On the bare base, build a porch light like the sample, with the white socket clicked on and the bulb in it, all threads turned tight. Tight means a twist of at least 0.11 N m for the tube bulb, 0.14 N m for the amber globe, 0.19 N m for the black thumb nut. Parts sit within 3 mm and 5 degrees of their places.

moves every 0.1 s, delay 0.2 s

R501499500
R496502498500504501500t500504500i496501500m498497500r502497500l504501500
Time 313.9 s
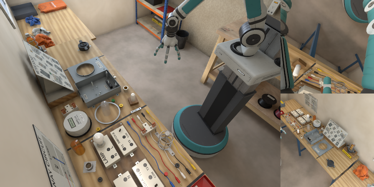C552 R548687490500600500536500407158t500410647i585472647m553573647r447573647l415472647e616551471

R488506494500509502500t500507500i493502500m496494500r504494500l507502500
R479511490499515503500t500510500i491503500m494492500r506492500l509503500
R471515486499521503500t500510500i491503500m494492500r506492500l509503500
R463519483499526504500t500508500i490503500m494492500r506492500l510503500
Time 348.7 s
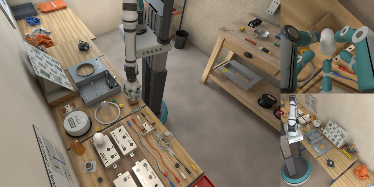C552 R486729429500600500530500405048t500468646i530490646m519526646r481526646l469490646e488567454

hold
hold
hold
Rt500502500i497501500m499498500r502498500l503501500
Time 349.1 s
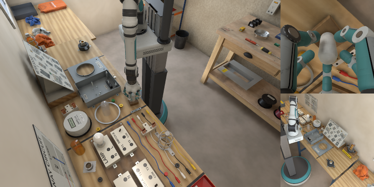C552 R486733429500600500530500405048t500468646i530490646m519526646r481526646l469490646e487571450

Rt500504500i496501500m498497500r503497500l504502500
R500500501r503497500l504502500
Rt500504500i496501500m498497500r503496500l505501500
Rt500504500i496501500m498497500r503496500l505501500
Rt500504500i496501500m498497500r503496500l505501500
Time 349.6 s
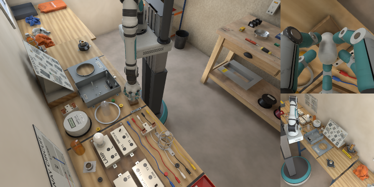C552 R486733429500600500530500405041t500472646i527491646m517523646r483523646l473492647e487571450

Rt500504500i496501500m498497500r503496500l505502500
Rt500504500i496501500m497497500r503496500l505502500
Rt500504500i496501500m497497500r503496500l505502500
Rt500504500i500501500m497497500r500499500l501500500
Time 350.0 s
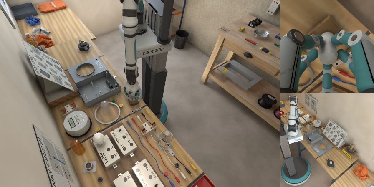C552 R486733429500600500530500405031t500477646i523493646m515520646r487519647l479493647e487571450

Rt500502499i496502498m498497498r503496497l505502497
Rt500507496i489504494m494491494r507490493l512504493
Rt500511494i482505491m490486491r511485490l518506490
Rt500512494i482506490m490486491r511485490l518506490
R500494501500499500500
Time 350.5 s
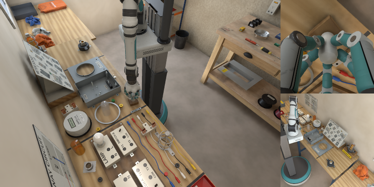C552 R486733429500600500530500405028t500479646i521493646m513518646r488517646l481494646e487571450

R500486501500496500500
R500475501500492500500
R500464502500489500500
R488461505500490500500
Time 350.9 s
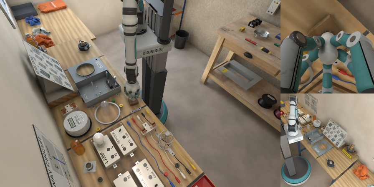C552 R486730429500600500534500406026t500479646i521493646m513518646r488517646l481494646e488566455

R467466512500494500500
R449477518
R440487521500501500500
R438493523500502500500
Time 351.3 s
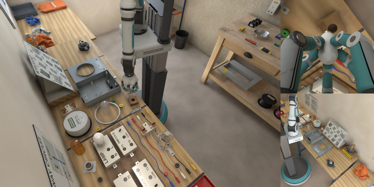C552 R477715432500600500545500411026t500479646i521493646m513518646r488517646l481494646e481556469

R438495523500503501500
R439496527
R441497533501502501500
R446497540
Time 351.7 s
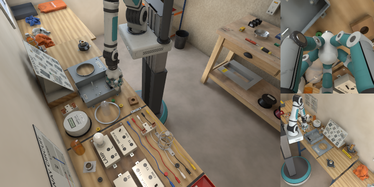C552 R450712442501600499542499409026t500479646i521493646m513518646r488517646l481494646e467554477

R451497546500502501500
R457497552500502501500
R463497556501502501500
R468497559501502501500t500511494m490486491r510486491l516506491
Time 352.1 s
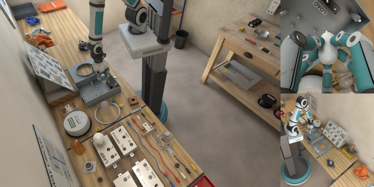C552 R430711456501600499541499409026t500479646i521493646m513518646r488517646l481494646e459554485

R470497561501502501500
R471497562501502501500
R472497562501502500500
R473497562501502500500
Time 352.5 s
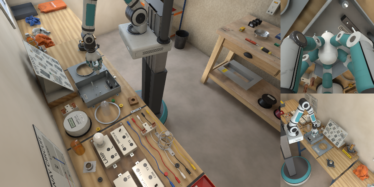C552 R414709484501600500538499407026t500479646i521493646m513518646r488517646l481494646e450553502

R475497563
R477497564
R479496565
R480496565501499501500
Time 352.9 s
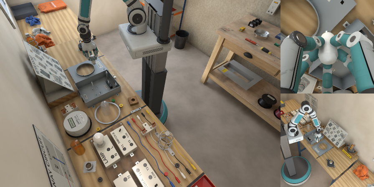C552 R403708510501600500536499407026t500479646i521493646m513518646r488517646l481494646e446554516

R481496565501497501500
R480496564501496500500
R477496563501495500500
R473496562501493500500
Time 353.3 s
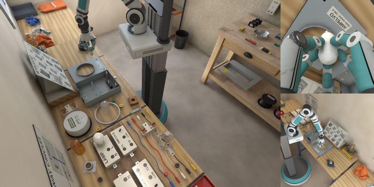C552 R395706534500600499538499408026t500479646i521493646m513518646r488517646l481494646e445555526

R469496560501491500500
R466496557501489501500
R463496554500488501500
R463497551500487500500
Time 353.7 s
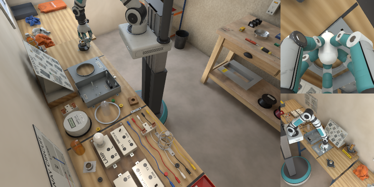C552 R382705564501600500549499413026t500479646i521493646m513518646r488517646l481494646e439563541

R466499546501488500500
R471502539501489501500
R476505532501490501500
R483508523501492501500
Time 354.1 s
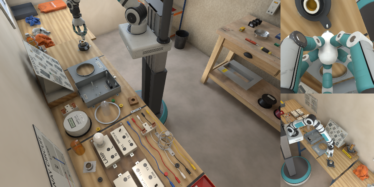C552 R368704583501600499563499422026t500479646i521493646m513518646r488517646l481494646e433572548

R491510514501495501500
R496508506500497501500
R499504501
Rr509486492
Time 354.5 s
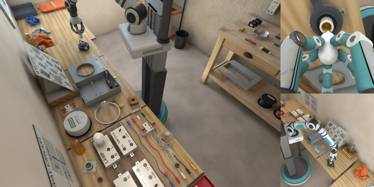C552 R359708594501600500572500431026t500479646i521493646m513518646r488517646l481494646e428582554

hold
hold
hold
hold
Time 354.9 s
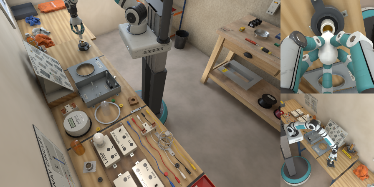C552 R359709594500600500573500431026t500480646i521493646m513518646r488517646l481494646e428582555

R503498498
hold
hold
hold
R501505499
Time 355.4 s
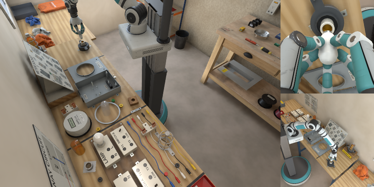C552 R359709594500600500573500431026t500480646i521493646m513518646r488517646l481494646e428582554

R501511499
R501515499
R501515499
R501513499
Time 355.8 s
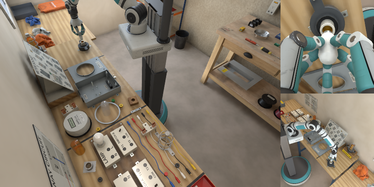C552 R359713594500600500573500431026t500480646i521493646m513518646r488517646l481494646e426584555

R501509499
R501506500
R502505500
R502505500
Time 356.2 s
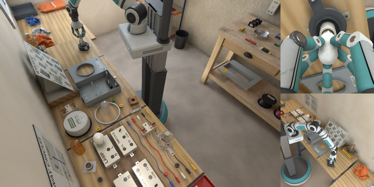C552 R359718594500600500573500431026t500480646i521493646m513518646r488517646l481494646e425587556

R501504500
R501502500
hold
hold
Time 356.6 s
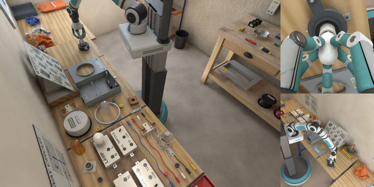C552 R359720594500600500573500431026t500480646i520494646m513518646r488517646l481494646e424589556

R502501500500521500500
R502501500500544500500
R502501500500553500500
R502501499500554500500
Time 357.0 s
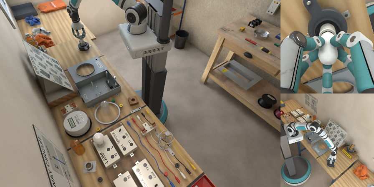C552 R359720594500600500557500418026t500480646i520493646m513518646r488517646l481494646e424589556

R502501499500554500500
R502501499500554500500
R503501499500554500500
R503501499500554500500
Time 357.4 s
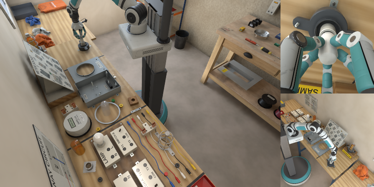C552 R359720594500600500472500404026t500480646i520493646m513518646r488517646l481494646e424589556

R502501499500555500500
R502501498499555500500
R502501498499554500500
R503501498500554500500
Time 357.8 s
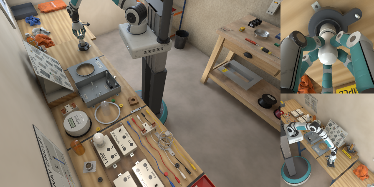C552 R359720594500600500412500453026t500480646i520493646m513518646r488517646l481494646e424589556

R502501498500554500500
R502501498500554500500
R502501498500554500500
R501501498500554500500
